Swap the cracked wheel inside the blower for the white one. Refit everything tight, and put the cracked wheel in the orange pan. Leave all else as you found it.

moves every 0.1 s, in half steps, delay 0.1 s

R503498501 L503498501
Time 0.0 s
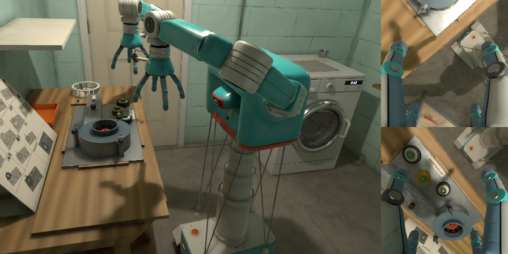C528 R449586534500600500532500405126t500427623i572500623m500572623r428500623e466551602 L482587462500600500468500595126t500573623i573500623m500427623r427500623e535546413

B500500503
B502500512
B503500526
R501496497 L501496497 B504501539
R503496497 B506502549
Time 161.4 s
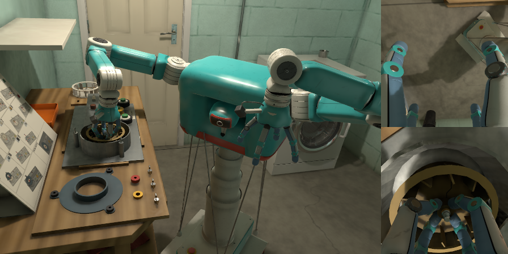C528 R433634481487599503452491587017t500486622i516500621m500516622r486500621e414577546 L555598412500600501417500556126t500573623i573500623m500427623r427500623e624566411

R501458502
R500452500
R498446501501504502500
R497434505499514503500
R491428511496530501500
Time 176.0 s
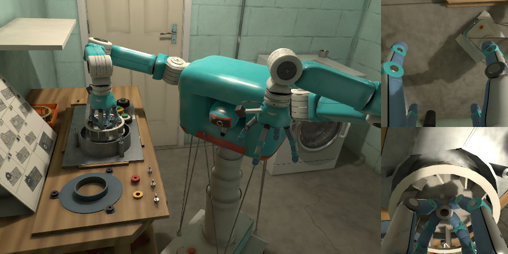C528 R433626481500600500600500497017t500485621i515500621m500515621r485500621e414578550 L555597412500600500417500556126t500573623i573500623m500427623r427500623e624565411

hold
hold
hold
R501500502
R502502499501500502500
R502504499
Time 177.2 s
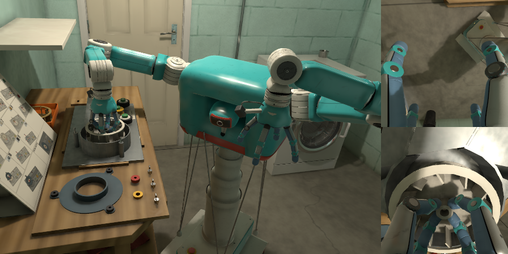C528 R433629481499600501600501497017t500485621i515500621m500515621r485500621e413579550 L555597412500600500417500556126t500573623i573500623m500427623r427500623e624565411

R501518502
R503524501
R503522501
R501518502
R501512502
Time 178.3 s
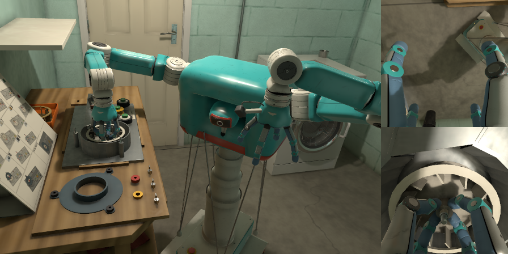C528 R433636481499600500600501497018t500484621i516500621m500515621r485500621e413582550 L555597412500600500417500556126t500573623i573500623m500427623r427500623e624565411

R501500502t500498500i502500500m500503500r498500500
Rt500497500i503500500m500503500r497500500
Rt500495500i506500500m500506500r494500500
Rt500493501i507500501m500507501r493500501
Rt500495501r494500501
Rt500497501m500504501r496500501
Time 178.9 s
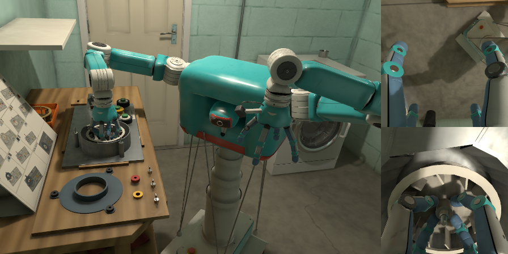C528 R433636481499600501600501497030t500478622i522500622m500521622r479500622e413582550 L555597412500600500417500556126t500573623i573500623m500427623r427500623e624565411

Ri502500501
R501482502500498500500t500499501
R501454502500496500500
R505428496500482500500
R510408486500456500500
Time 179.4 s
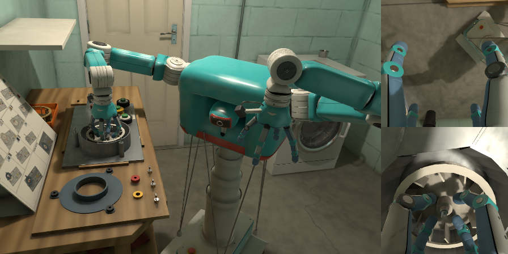C528 R433634481499600501600501498037t500475623i525500623m500525623r475500623e413581550 L555597412500600500417500556126t500573623i573500623m500427623r427500623e624565411

R523418466500438500500e513470456
R541448437500434500500
R554476418501434502500
R556492411501434502500
R557498409500434500500
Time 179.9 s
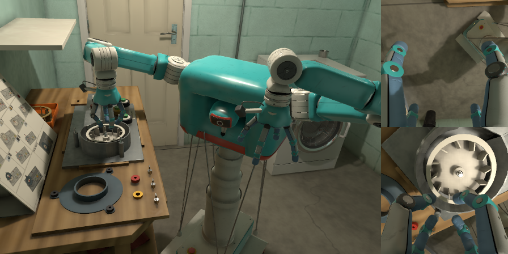C528 R441616468499600500587500549037t500474623i525500623m500525623r475500623e417576534 L555597412500600500417500556126t500573623i573500623m500427623r427500623e624565411

R557500409500434500500
R556506411498434501500
R556518413498432501500
R553532416498432501500
R551544421500434500500
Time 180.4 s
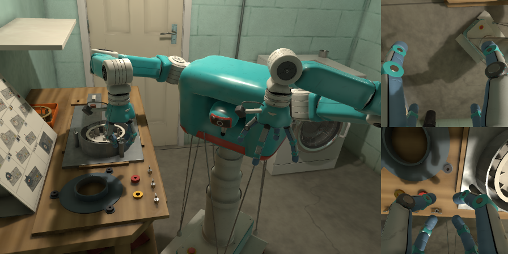C528 R456618443499600501541500591037t500474623i525500623m500525623r475500623e431578508 L555597412500600500417500556126t500573623i573500623m500427623r427500623e624565411

R549550424500434500500
R547554424498432501500
R540554435498438501500
R531552452498450501500
R518538471498466501500
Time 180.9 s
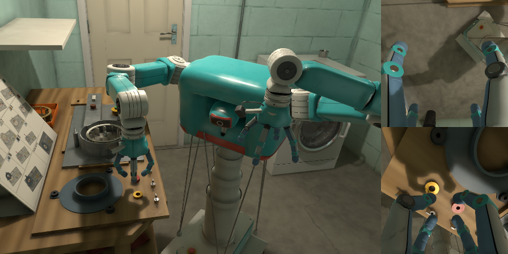C528 R468632422500600501482499598037t500474623i525500623m500525623r475500623e449586491 L555598412500600500417500556126t500573623i573500623m500427623r427500623e624565411

R507514489498484501500
R502500499
hold
hold
R499510498499500498500
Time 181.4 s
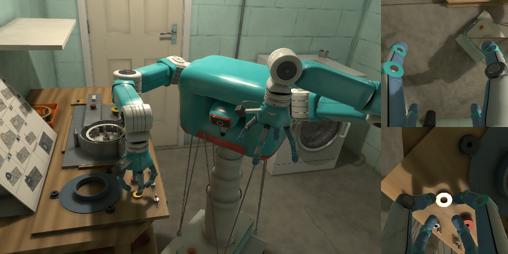C528 R470637418499600500466500594037t500474623i525500623m500525623r475500623e453589488 L555597412500600500417500556126t500573623i573500623m500427623r427500623e624565411

R501526496
R501530497
R500522500
R501510502
R501502502
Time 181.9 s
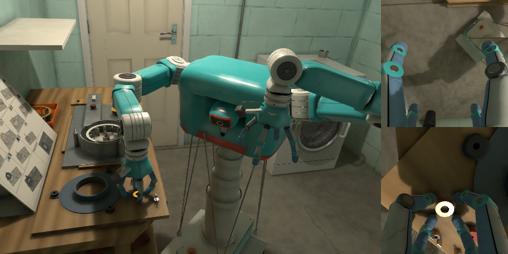C528 R470643417500600500466500594037t500474623i525500623m500525623r475500623e453592487 L555598412500600501417500556126t500573623i573500623m500427623r427500623e624565411

hold
hold
R501498502t500509500i492500500m500493500r508500500
R501496502t500503499i497500499m500498499r502500499
Rt500506498i491500498m500493498r508500498
Rt500507497i487500495m500489496r511500496
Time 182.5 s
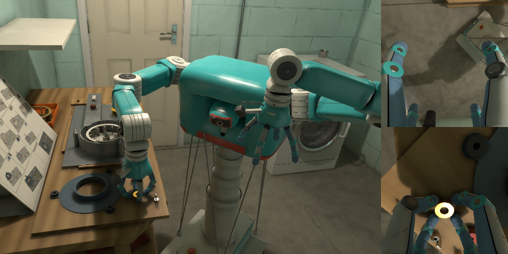C528 R470643417500600500466500594029t500479623i522500623m500522622r479500623e453592487 L555598412500600500417500556126t500573623i573500623m500427623r427500623e624565411

Ri489500496m500490497
hold
hold
R501496502
R501486502
R499472504
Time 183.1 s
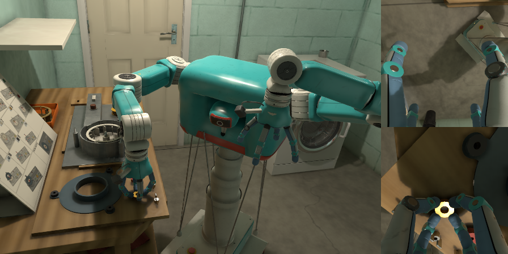C528 R470643417500600500466500594022t500482622i518500622m500518621r482500622e453592487 L555597412500600500417500556126t500573623i573500623m500427623r427500623e624565411

R495454510i496500499m500497499r504500499
R490440520500498500500t500502499i497500499m500497499r503500499
R477436541500496500500t500502500i498500500m500498500
R465436561500494500500t500499503i503500504m500502504r497500504
R458440572t500497502i504500503m500504503r497500503
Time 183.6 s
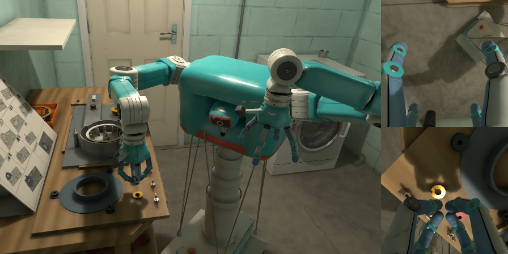C528 R467631422500600500465500594011t500487620i510500619m500511619r489500619e448586491 L555598412500600501417500556126t500573623i573500623m500427623r427500623e624565411

R456444575502496499500t500501500i498500500m500498500r503500500
R460452571502494499500t500500501i501500500m500501500r499500500
R478474543i501500501m500501501r499500501
R494492514t500501500i500500501m500499500r501500500
R502498499t500500501i502500502m500501502r498500502
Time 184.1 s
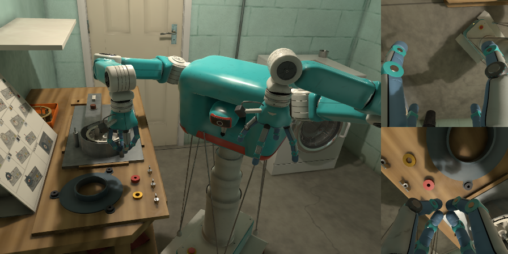C528 R457619439500600500461500592013t500486623i512500621m500513622r488500622e433580505 L555597413500600500417500556126t500573623i573500623m500427623r427500623e624565411

Rm500501501
R501496502t500499501r498500501
R502498499t500497500i504500500m500504500r496500500
R512508484t500488500i512500500m500512500r488500500
R524520463
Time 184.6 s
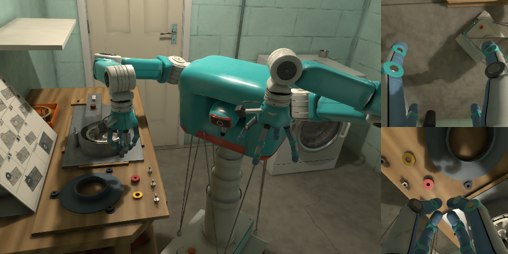C528 R457619439500600500461500592015t500486624i514500623m500515623r486500623e433580505 L555597412500600500417500556126t500573623i573500623m500427623r427500623e624565411

R534528447
R538534440
R538542440
R533548445
R529546457498500501500
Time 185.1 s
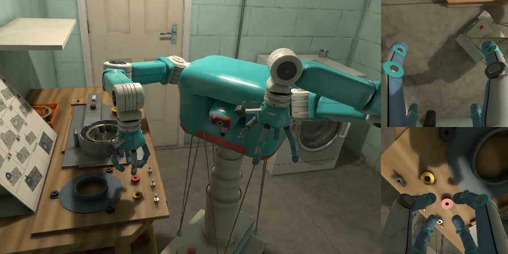C528 R465628425500600501461499592038t500474624i525500623m500526623r475500623e446584493 L555597412500600500417500556126t500573623i573500623m500427623r427500623e624565411

R521540468
R512524484
hold
hold
R501496502
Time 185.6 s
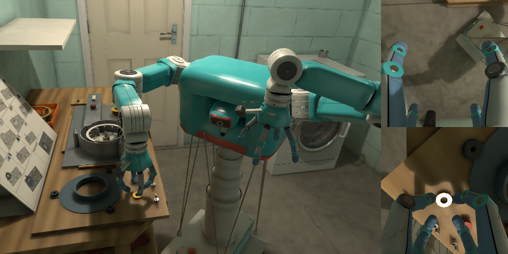C528 R470637417500600500461500592038t500474624i526500623m500526623r475500623e454589487 L555597412500600500417500556126t500573623i573500623m500427623r427500623e624565411

R502498499
R502512499
R501526497
R500530500
R500524500
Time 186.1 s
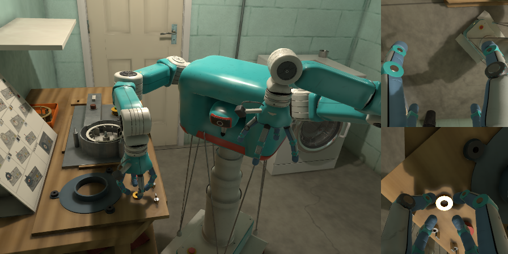C528 R470640417500600500461500592038t500474624i526500623m500526623r475500623e454590487 L555597412500600500417500556126t500573623i573500623m500427623r427500623e624565411

R501514502
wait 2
R503498501t500500499
Rr499500500
R501496502
hold
